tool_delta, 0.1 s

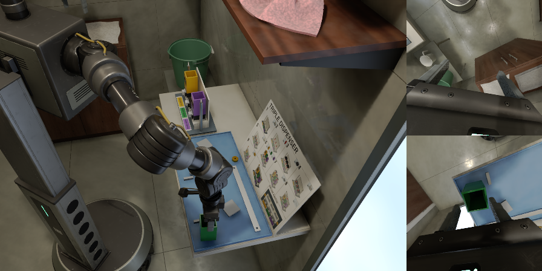R 31 975 555, 0 100 0, -9 0 100, 66. L -591 680 1483, 0 100 0, -88 0 47, 110. Camera 1941, 1 72 69, 100 -1 0

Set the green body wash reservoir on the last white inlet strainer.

R499501503500500500500 L500500500
